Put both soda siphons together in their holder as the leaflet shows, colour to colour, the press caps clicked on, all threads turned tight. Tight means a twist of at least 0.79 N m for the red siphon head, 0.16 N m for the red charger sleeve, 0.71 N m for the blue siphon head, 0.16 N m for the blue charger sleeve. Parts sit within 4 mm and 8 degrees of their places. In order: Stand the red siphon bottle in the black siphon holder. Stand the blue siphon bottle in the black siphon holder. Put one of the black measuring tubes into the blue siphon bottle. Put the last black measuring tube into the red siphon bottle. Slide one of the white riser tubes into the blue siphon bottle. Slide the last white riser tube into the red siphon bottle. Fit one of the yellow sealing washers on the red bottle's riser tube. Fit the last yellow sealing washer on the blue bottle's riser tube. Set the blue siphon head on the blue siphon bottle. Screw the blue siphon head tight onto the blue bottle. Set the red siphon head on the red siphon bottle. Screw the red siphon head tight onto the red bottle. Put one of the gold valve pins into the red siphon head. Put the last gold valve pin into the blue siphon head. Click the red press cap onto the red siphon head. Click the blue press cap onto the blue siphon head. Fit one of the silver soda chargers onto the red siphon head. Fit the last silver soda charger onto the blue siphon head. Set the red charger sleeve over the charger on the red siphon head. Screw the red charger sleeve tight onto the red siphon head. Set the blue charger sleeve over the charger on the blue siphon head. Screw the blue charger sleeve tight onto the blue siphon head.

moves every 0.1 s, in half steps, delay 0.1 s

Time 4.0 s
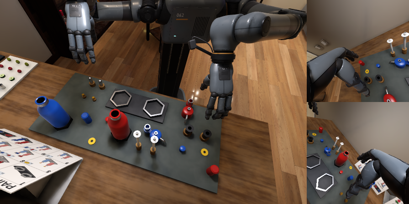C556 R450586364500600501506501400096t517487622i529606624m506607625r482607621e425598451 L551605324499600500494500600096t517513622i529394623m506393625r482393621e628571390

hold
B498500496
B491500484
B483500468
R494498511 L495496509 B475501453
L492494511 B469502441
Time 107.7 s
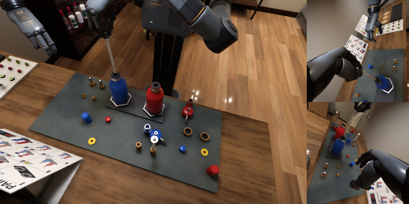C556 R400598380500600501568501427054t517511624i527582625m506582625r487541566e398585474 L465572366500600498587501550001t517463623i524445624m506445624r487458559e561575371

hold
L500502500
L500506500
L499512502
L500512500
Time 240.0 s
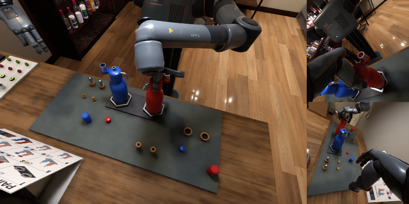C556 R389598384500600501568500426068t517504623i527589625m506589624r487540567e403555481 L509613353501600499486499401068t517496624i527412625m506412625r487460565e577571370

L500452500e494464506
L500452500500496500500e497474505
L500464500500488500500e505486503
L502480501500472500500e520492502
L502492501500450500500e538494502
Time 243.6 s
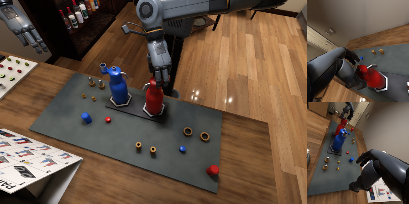C556 R389598384500600501568500426068t517504623i527589625m506589624r487540567e403555481 L508609352501600501458500591066t517495624i527412625m506412625r487460566e586542380

L502528501t500498500i500501500m500503500e495504497
L502516501498500499500t500495500i500503500m500505500
Lm500505500
Lt500496500i500504500m500505500
L500500500t500496500i500504500m500505500
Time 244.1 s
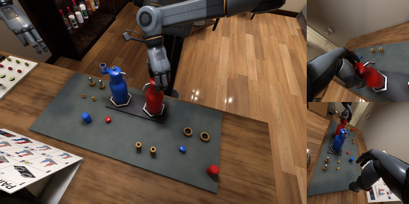C556 R389598384500600501568500426068t517504623i527589625m506589624r487540567e403555481 L508614353501600500458501591059t517491624i527415625m506416625r487460566e585544379

Lt500496500i500504500m500505500
Lt500496500i500504500m500505500
Lt500496500i500505500m500505500
Lt500501500i500505500m500500499
Li500505500
Lt500495499i500502499m500503499
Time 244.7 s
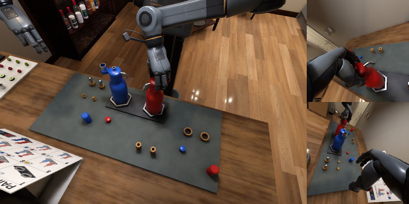C556 R389598384500600501568500426068t517504623i527589625m506589624r487540567e403555481 L508614352501600500458501591050t517488624i526422625m506421625r487460566e585544379

Lt501483498i499508499m500509499r500500498
Lt502472495i499513498m500514497r500500497
Lt502470493i499516497m500515496
Lt502470493i499517497m500517496r500500497
Lt502470493r500500497
L502502501502504501500
L502502501502520501500r500500497
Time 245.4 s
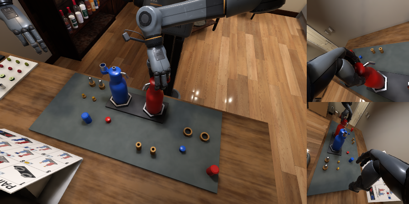C556 R389598384500600501568500426068t517504623i527589625m506589624r487540567e403555481 L508614352501600500458501591045t517484624i526424625m506423625r487460562e585544379

L501502503500540500500
L501502503500564500500
L501504503502582501500t501469492m500516495r500499498e575514516
L501504503502594501500
L501504503502602501500
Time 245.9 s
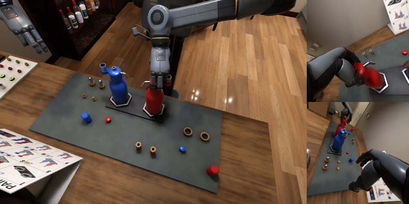C556 R389598384500600501568500426068t517504623i527589625m506589624r487540567e403555480 L508614353501600500509500600044t517485624i526424625m506423625r487459558e601547382

L501504503502606501500r500499499e576520532
L501504503500604500500
L501502503500596500500
L502502501502586501500
L500504500502580501500
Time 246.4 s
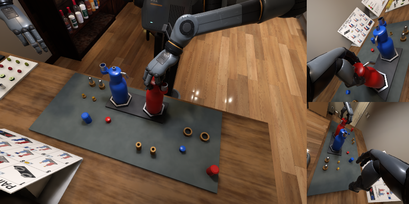C556 R389598384500600501568500426068t517504623i527589625m506589624r487540567e403556481 L508614353502600500581499559044t517485624i526424625m506423625r487458557e614550388

L500504500502580501500
L500502500500580500500e486544472
L500502500501586498500
L501504498503594499500
L500504500503602499500
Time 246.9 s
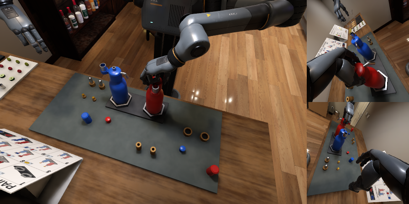C556 R389598384500600501568500426068t517504623i527589625m506589624r487540567e403555481 L508614354501600499599499486044t517485624i526424625m506424624r487458557e612558383

L500502500501604498500
L498502499501604498500
L498504499501604498500e405520469
L500504500499598497500
L500504500499590497500e418498487
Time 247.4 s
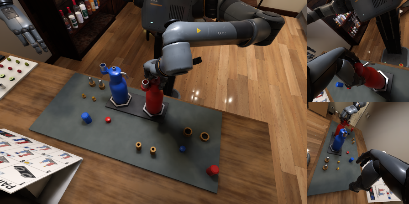C556 R389598384500600501568500426068t517504623i527589625m506589624r487540567e403556481 L509614353499600500538501407044t517485624i526424625m506424624r487458557e587568372

L498504499499574497500
L498504499499556497500
L500502500499534497500
L500504500499514497500
hold
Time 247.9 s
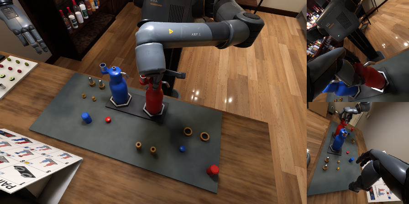C556 R389598384500600501568500426068t517504623i527589625m506589624r487540567e403556481 L508614353500600501487501401044t517485624i526424625m506424624r487458557e577568371

hold
Lt501472494i499514497m500514496r500499499
Lt500487498i500506499m500507498
Lt500501500i500499500m500500501r500501500
Lm500499500r500501501
Lt500501500i500498500m500498500
Lt500501500i500498500m500498500
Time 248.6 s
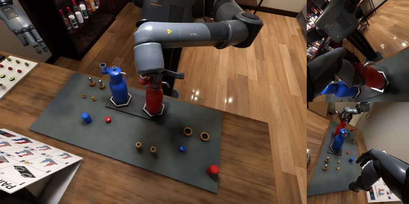C556 R389598384500600501568500426068t517504623i527589625m506589624r487540567e403556481 L508614353500600501486501401049t517488624i526423625m506422625r487458557e576568371

Lt500503500i500496500m500496500
Lt500507500i501491500m500491500r500501504
L502498501t500508500i501491500m500491500r500502506
Lt500505500m500494500r500502506
Lt500501500r500501505
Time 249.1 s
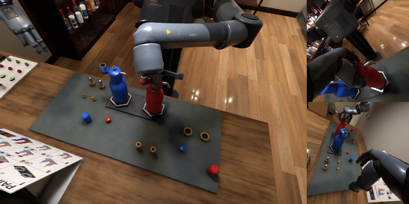C556 R389598384500600501568500426068t517504623i527589625m506589624r487540567e403556481 L508615353501600501486501401063t517494624i527414625m506414625r487459561e576568371

L501488498r500500504
L500474500
L500460500
L500450500e497474505
L501454503500494500500e500474504
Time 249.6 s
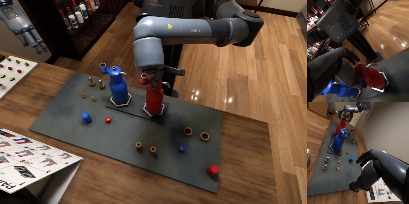C556 R389598384500600501568500426068t517504623i527589625m506589624r487540567e403556481 L508610353500600500486501401067t517495624i527412625m506412625r487460566e576566371

L502468501500486500500
L500484500500468500500
L500492500500444500500
L502498501500422500500e568488510
L502500501500406500500
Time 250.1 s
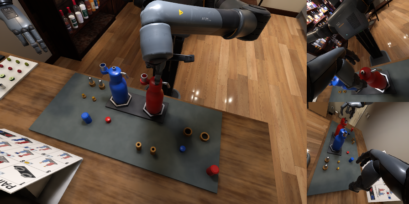C556 R388598384500600501568500426068t517504623i527589625m506589624r487540567e403556481 L508602353501600500511500401067t517495624i527412625m506412625r487460566e581562372

L501498503499400502500
L501500503501398503500e593476535
L500500500501396503500
L500500500499396502500
L499500502499400502500e562462550
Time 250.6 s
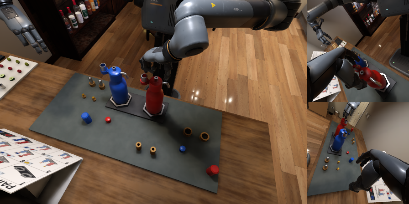C556 R389598384500600501568500426068t517504623i527589625m506589624r487540567e403555480 L508602353502600500586499450067t517495624i527412625m506412625r487460566e604556379

L499498502499404502500
L499498502499408502500e530458541
L497500501499410502500
L497500501499412502500
L497500501499412502500
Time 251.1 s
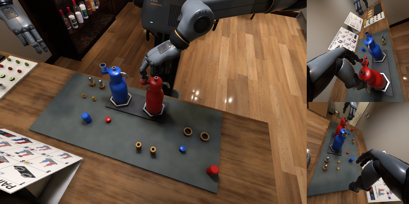C556 R389598384500600501568500426068t517504623i527589625m506589624r487540567e403555480 L508602353502600501593498537067t517495624i527412625m506412625r487460566e614546390

R500500500 L498500499499408502500
L498500499498410499500e457472488
L498498499498418499500
L498498499498434499500
L500500500498450499500
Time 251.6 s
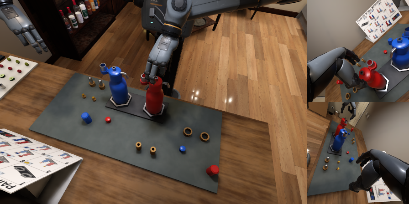C556 R389598384500600501568500426068t517504623i527589625m506589624r487540567e403555481 L507601353500600501536499593067t517495624i527412625m506412625r487460566e606540389

L500500500498470499500
hold
L503500499
hold
hold
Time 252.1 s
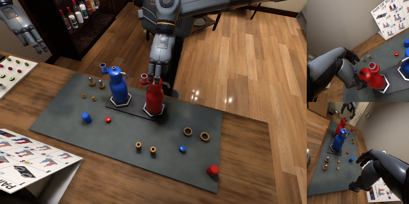C556 R389598384500600501568500426068t517504623i527589625m506589624r487540567e403555481 L507601353500600500512500599067t517495624i527412625m506412625r487460566e601538387

hold
L502514501
L502528501
L503536499
L503538499e497508494
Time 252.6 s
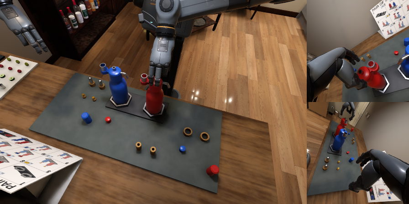C556 R389598384500600501568500426068t517504623i527589625m506589624r487540567e403555481 L508605353501600500513500599067t517495624i527412625m506412625r487460566e601539386

L502536501
L502530501
L502526501
L500520500t500497500i500502500m500503500
L500510500t500495500i500504500m500505500
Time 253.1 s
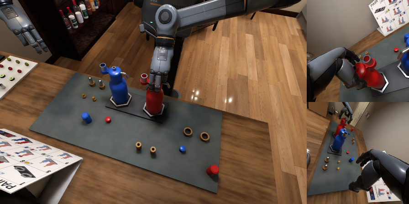C556 R389598384500600501568500426068t517504623i527589625m506589624r487540567e403555481 L508614353501600500513500599066t517495624i527412625m506412625r487460566e600542384

Li500505500m500505500
Lt500496500i500505500m500505500
Lt500496500i500505500m500505500
Lt500496500i500505500m500505500
L500500500t500496500i500505500m500505500
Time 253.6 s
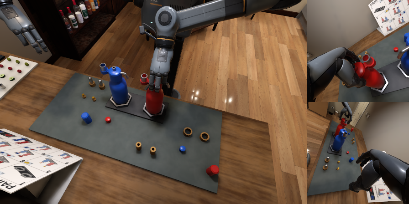C556 R389598384500600501568500426068t517504623i527589625m506589624r487540567e403555481 L508614353501600500513500599051t517488624i527420625m506421625r487460566e600543384

Lt500496500i500505500m500505500
Lt499500500i500501500m500501500
Lt500489499i500505500m500505499r500500499
Lt501477496i499510498m500510497r500500497
Lt502469493i499515497m500515495
Lr500500497
Lt502469493i499517497m500517496r500500497
L500502500500502500500r500500497
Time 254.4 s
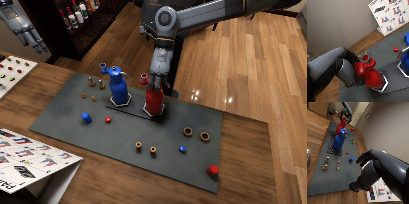C556 R389598384500600501568500426068t517504623i527589625m506589624r487540567e403555481 L508615353501600500513500599045t517485624i526423625m506423624r487460563e599543384

L500502500500518500500r500500497
L502502501501538498500
L502502501501560498500m500516495r500499497e548512517
L501502503502578501500
L501502503502588501500
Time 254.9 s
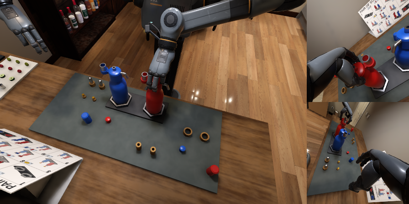C556 R389598384500600501568500426068t517504623i527589625m506589624r487540567e403555481 L508615353502600500538499593045t517485624i526424625m506423625r487460559e605544385

L501502503500592500500t503469492r500499499e536508517
L501502503500586500500
L499502502502580501500
L500502500502578501500e500528487
L500502500500582500500e496558470
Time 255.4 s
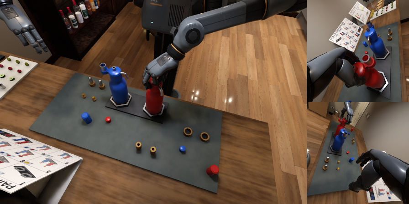C556 R389598384500600501568500426068t517504623i527589625m506589624r487540567e403555481 L508615353502600500593498537045t518485624i526424625m506424625r487458557e613547389

L502500501500586500500e485572460
L502500501500592500500
L502502501501596498500
L499500502501600498500
L499500502501600498500e420524463
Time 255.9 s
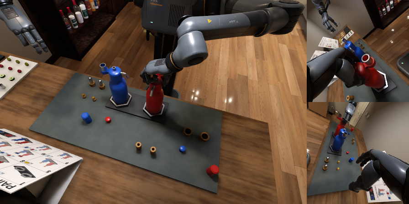C556 R389598384500600501568500426068t517504623i527589625m506589624r487540567e403555481 L508615353501600500591499458045t518485624i526424625m506424625r487458557e607562379

L500500500500600500500
L500500500498598499500
L500500500499590497500t500469493r500499499e418506483
L500500500499580497500e425490491
L500500500497564496500
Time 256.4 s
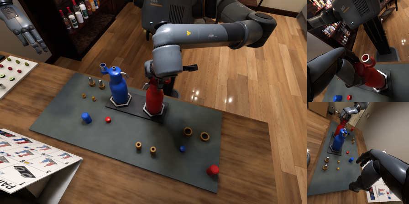C556 R389598384500600501568500426068t517504623i527589625m506589624r487540567e403555481 L508615353499600501523501403045t518485624i526424625m506424625r487458557e586567371

L500500500496548498500
L500500500498528499500
hold
hold
hold
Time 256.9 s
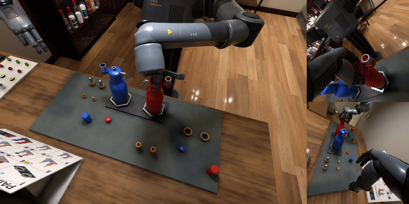C556 R389598384500600501568500426068t517504623i527589625m506589624r487540567e403556481 L508615353499600501486501401045t517486624i526424625m506424625r486457556e577567371

Lt501476495i499512498m500512497
Lt500492499i500504499m500504499
Lt500501500i500499500m500499500
Lt500501500i500499500m500499500
Lt500501500i500498500m500498500
Lt500502500i500498500m500498500
Lt500505500i501494500m500494500r500501502
Lt499509500i501490500m500490500r500501505
Lt499506500i501492500m500492500r500501505
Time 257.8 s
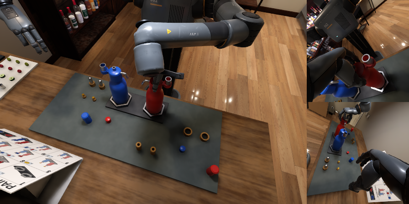C556 R389598384500600501568500426068t517504623i527589625m506589624r487540567e403556481 L508615353500600500486500401054t518490624i527420625m506420625r486457557e577567371

Lr500501505
L502498501t500499500r500501505
L502484501t500499500r500501505
L500468500
L500456500
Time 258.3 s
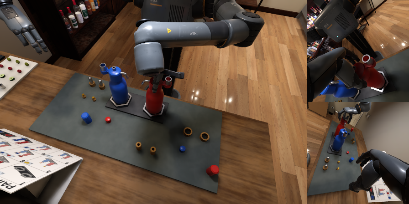C556 R389598384500600501568500426068t517504623i527589625m506589624r487540567e403556481 L509613353500600500486500401066t517495624i527412625m506412625r487459566e577566371

L500452500
L500458500500492500500e500474504
L500472500500480500500e510480503
L502486501500460500500e530490503
L502496501500438500500e550494505
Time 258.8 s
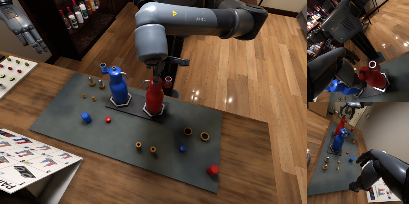C556 R389598384500600501568500426068t517504623i527589625m506589624r487540567e403555481 L508602353500600500497500400066t517495624i527412625m506412625r487459566e579561372

L502500501500416500500
L502500501502404501500e585486519
L501498503502398501500
L499498502500396500500
L499500502499396502500e582468545
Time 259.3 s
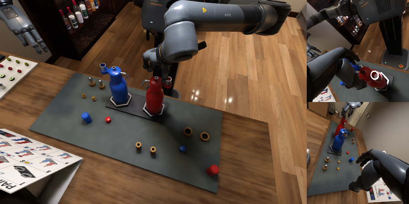C556 R389598384500600501568500426068t517504623i527589625m506589624r487540567e403555481 L508602353502600500565499424066t517495624i527412625m506412625r487459566e596558376

L499498502499398502500
L499498502499402502500
L499498502499408502500e541458545
L499498502499412502500
L497498501499414502500
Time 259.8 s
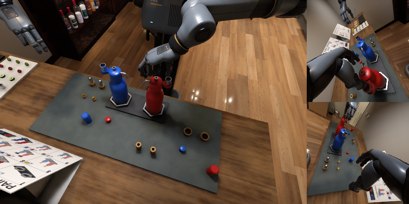C556 R389598384500600501568500426068t517504623i527589625m506589624r487540567e403555481 L508602353503600501600497508066t517495624i527412625m506412625r487459566e613549387

L497500501499412502500
L498500499497410501500e485476506
L498500499497408501500
L497500501497412501500
L498500499498420499500e447474485
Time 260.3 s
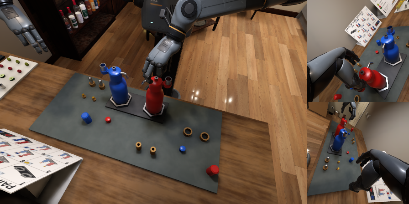C556 R389598384500600501568500426068t517504623i527589625m506589624r487540567e403556481 L508602353501600501560498580066t517495624i527412625m506412625r487459566e611542390

L498498499498436499500
L498498499498452499500
L501500498498474499500
hold
L502500501
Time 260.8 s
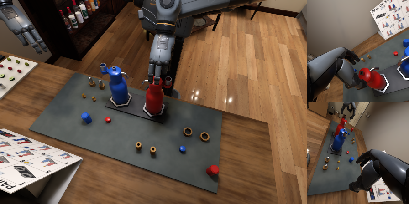C556 R388598384500600501568500426068t517504623i527589625m506589624r487540567e403556481 L507602353500600500512500599066t517495624i527412625m506412625r487459566e600537387

hold
hold
L500502500
L502514501
L504526502
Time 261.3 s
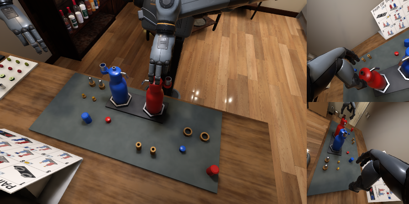C556 R389598384500600501568500426068t517504623i527589625m506589624r487540567e403556481 L507602353501600500512500599066t517495624i527412625m506412625r487459566e600537387

L504534502
L502538501
L500536500e493506492
L500532500
L500524500
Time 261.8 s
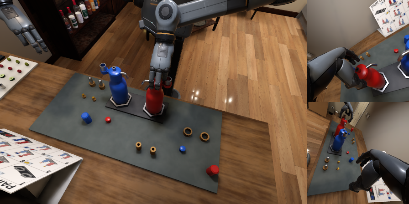C556 R389598384500600501568500426068t517504623i527589625m506589624r487540567e403555481 L508611353501600500512500599066t517495624i527412625m506412625r487459566e599540385

L502520501t500498500i500503500m500503500
L502510501t500495500i500505500m500505500
Lm500505500
L500500500t500496500i500505500m500505500
Lt500496500i500505500m500505500
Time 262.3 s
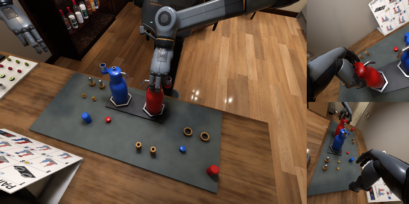C556 R389598384500600501568500426068t517504623i527589625m506589624r487540567e403555481 L508615353501600500512500599059t517491624i527416625m506416625r487459566e599541384

Lt500496500i500505500m500505500
Lt500496500i500505500m500505500
Lt500496500i500505500m500505500
Lt500499500i500501500m500501500
Lt500488498i500505499m500505498r500500499
Lt501477496i499510498m500510497r500500497
Lt502470493i499514497m500515495
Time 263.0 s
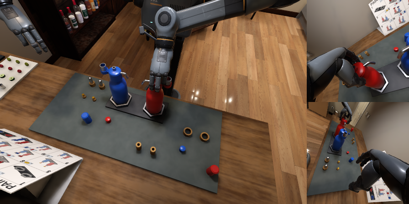C556 R389598384500600501568500426068t517504623i527589625m506589624r487540567e403555481 L508615353501600500512500599048t517487624i526422625m506422625r487459566e599541384

Li499514498r500500497
Lt502470493i499516497m500517495r500500497
L500500500500502500500
L500500500500518500500r500500497
L502500501500538500500
